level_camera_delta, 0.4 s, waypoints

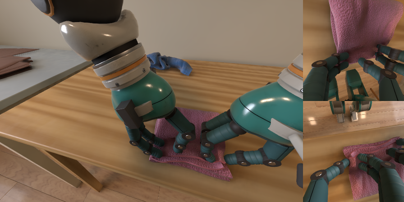R 131 203 92, -15 99 6, -93 -16 33, 19, tips 0 -18 145, 12 17 146, -12 18 146. L 30 195 104, 39 92 -11, 89 -40 -23, 20, tips 0 19 145, 12 -18 147, -12 -18 147. Base. Head 14 39. Camera 230, 0 63 78, 100 0 0

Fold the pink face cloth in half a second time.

R498501500501505503481t500505500i500496500m500495499 L500501500500500500502t500500500i500498501m500498501 B500500500 E500500
